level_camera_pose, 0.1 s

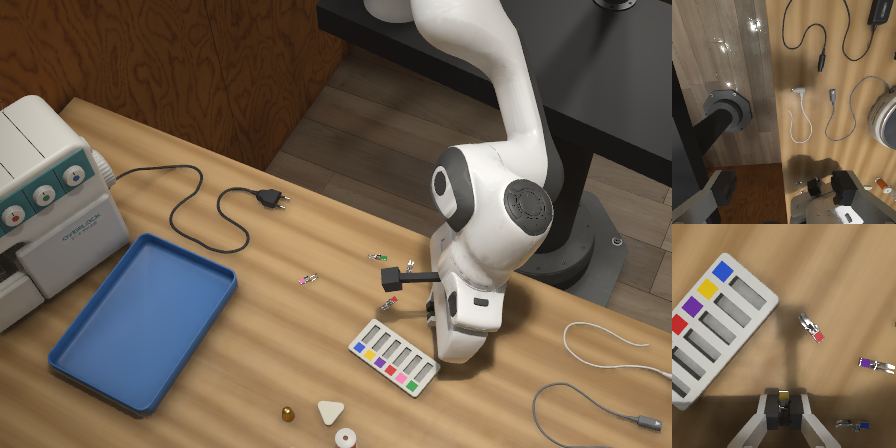R 71 1123 606, -38 93 0, 0 -1 100, 8. L 405 911 548, -3 100 -1, -53 -2 -85, 80. Camera 1141, -5 83 56, 100 6 0
R518781401462593500500499600008 L601728387497600499447498415080

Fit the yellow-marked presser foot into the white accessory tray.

R518781401462593500500499600005
